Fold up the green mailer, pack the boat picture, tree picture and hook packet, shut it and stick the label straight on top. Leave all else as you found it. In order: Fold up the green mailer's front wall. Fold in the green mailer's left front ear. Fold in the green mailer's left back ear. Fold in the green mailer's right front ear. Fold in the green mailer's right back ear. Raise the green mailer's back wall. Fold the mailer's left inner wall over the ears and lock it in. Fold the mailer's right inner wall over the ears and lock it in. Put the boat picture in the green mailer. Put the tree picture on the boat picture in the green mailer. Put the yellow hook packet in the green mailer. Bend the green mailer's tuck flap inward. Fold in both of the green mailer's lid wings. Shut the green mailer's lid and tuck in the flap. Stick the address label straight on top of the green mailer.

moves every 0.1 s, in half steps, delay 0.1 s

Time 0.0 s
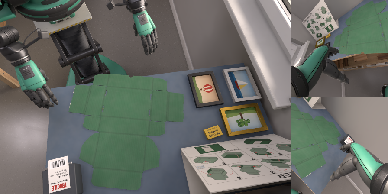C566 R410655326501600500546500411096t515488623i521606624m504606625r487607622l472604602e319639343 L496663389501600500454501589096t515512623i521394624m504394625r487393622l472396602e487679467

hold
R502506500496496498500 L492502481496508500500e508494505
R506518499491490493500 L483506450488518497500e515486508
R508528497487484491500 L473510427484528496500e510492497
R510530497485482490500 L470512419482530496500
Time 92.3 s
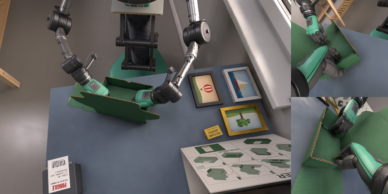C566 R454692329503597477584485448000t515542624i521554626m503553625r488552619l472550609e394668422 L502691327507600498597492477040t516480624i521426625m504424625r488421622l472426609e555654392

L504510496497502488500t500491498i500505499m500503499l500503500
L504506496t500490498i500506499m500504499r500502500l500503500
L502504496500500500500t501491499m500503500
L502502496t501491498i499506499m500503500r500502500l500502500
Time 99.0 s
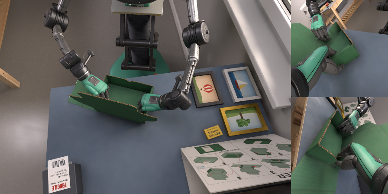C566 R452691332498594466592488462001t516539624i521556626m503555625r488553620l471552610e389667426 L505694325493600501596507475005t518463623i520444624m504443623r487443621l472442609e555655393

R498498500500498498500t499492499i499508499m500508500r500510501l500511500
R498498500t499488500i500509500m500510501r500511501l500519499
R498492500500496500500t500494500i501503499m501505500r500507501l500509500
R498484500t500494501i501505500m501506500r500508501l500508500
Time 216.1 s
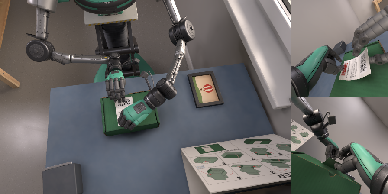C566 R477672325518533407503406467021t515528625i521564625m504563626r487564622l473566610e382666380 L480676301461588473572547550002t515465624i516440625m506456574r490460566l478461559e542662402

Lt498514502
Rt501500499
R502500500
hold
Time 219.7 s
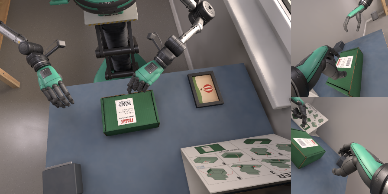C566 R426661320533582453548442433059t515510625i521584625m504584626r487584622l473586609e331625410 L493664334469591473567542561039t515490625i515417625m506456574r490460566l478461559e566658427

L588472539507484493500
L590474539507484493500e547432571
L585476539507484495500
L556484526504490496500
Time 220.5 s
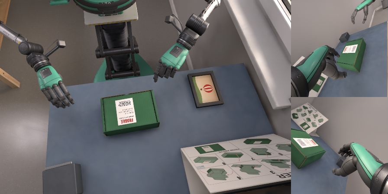C566 R426661320533582453547443433059t515510625i521584625m504584626r487584622l473586609e331625410 L516657344478594474560534573040t515491625i515416625m506456574r490460566l478461559e579641446

hold
hold
hold
hold
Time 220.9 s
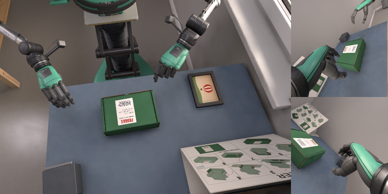C566 R426661320533582453548443433059t515510625i521584625m504584626r487584622l473586609e331625410 L516657345478594474560534573040t515491625i515416625m506456574r490460566l478461559e579641446

hold
hold
hold
hold
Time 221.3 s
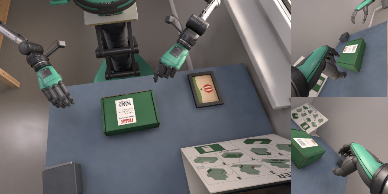C566 R426661320533582453548443433059t515510625i521584625m504584626r487584622l473586609e331625410 L516657344478594474560534573040t515491625i515416625m506456574r490460566l478461559e579641446

hold
hold
hold
hold
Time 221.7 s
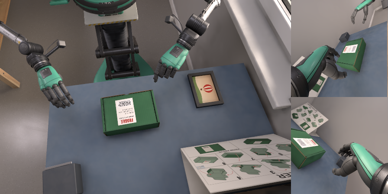C566 R426661320533582453548443433059t515510625i521584625m504584626r487584622l473586609e331625410 L516657344478594474560534573040t515491625i515416625m506456574r490460566l478461559e579641446

done
